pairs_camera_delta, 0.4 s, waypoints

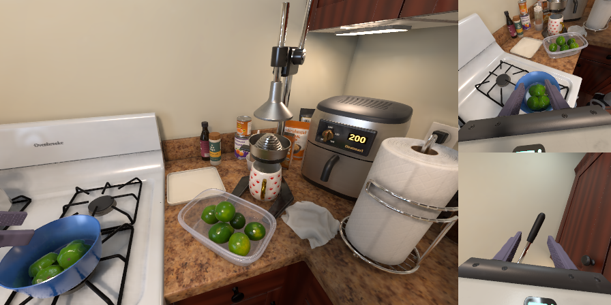R 225 -419 360, -27 -71 65, 96 -27 11, 70. L -376 135 335, 46 31 83, 78 30 -55, 55. Base. Head 0 29. Camera 1379, 0 -88 -48

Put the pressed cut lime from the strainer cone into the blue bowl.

done
